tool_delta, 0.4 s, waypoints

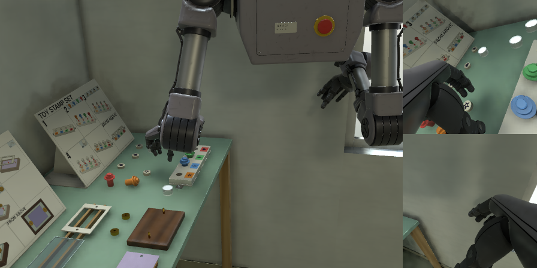R 404 527 1487, -57 81 10, 20 1 98, 96, tips 15 -12 123, 26 105 124, 5 106 125, -16 106 122, -40 102 103. L -162 678 1412, -1 100 1, 66 2 -75, 54, tips 15 -13 125, 24 -81 126, 5 -81 126, -11 -40 65, -27 -37 59. Base. Camera 759, -2 39 92, 100 4 0

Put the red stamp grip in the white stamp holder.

R500500500500500500500 L346436502500500494500t500500500i500500500m500500500r500500500l500500500 B500500500
